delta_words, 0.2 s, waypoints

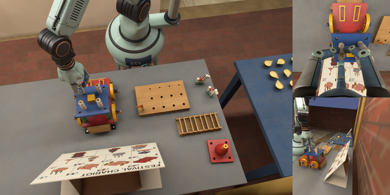R -274 745 435, 1 100 -2, 93 -2 -36, 12, tips 0 -13 146, 12 7 146, -13 8 145. Base. Camera 968, -1 89 46, 100 1 0

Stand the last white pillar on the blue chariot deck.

R down 5 tipaway 0 close 12t500517490i478487485m521486486
